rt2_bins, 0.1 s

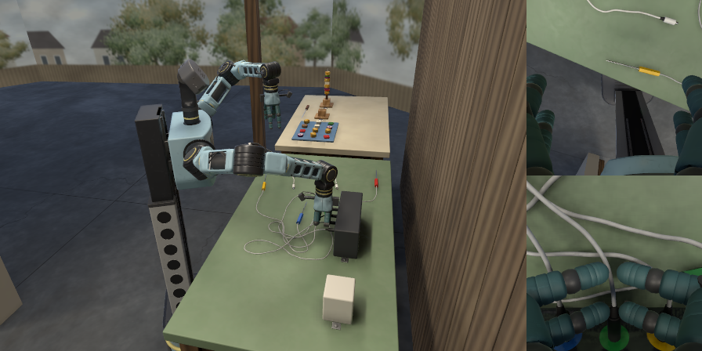R 489 -352 25, 0 -1 -100, 41 91 -1, 5, tips 19 -11 108, 19 10 108, -19 11 108, -19 -12 108. L 394 119 276, 0 0 -100, 0 -100 0, 112, tips 19 66 131, 19 -66 131, -19 -66 131, -19 66 131. Base. Camera 130 -1472 853, 12 88 -47, 99 -16 -5

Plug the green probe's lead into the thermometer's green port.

0 128 128 128 128 128 128 214 128 128 128 128 128 128 128 128 128 128 128 128 128 128 128 128 128 128 0 128 128 128 128 128 128 128 128 128 128 128 128 128 128 128
